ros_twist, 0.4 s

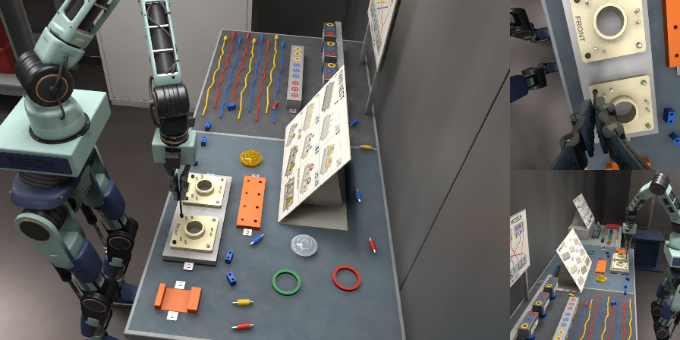R 362 -111 135, 0 -1 -100, 100 7 -1, 4. Base. Camera 589 -889 1001, -4 71 -70, 99 9 4

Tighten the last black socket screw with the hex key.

twist: {linear: {x: 0.004, y: -0.001, z: 0.000}, angular: {x: 0.00, y: -0.01, z: -2.22}}
gripper: {position: 0.000}
cmd_vel: {linear: {x: 0.000, y: 0.000}, angular: {z: 0.000}}
